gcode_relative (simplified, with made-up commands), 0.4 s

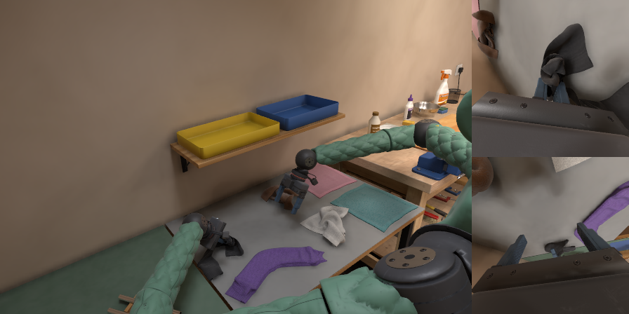R 740 -72 104, 5 50 -87, -100 9 0, 100. L 795 199 34, 15 -65 -74, -17 72 -67, 11. Camera -49 678 856, 75 -50 -43, -57 -82 -6

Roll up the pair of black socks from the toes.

T1 G91 G1 X0.0 Y-0.8 Z0.0
T2 G91 G1 X-0.6 Y3.0 Z-2.4 A-12.9 B-3.1 C0.3 S6.6
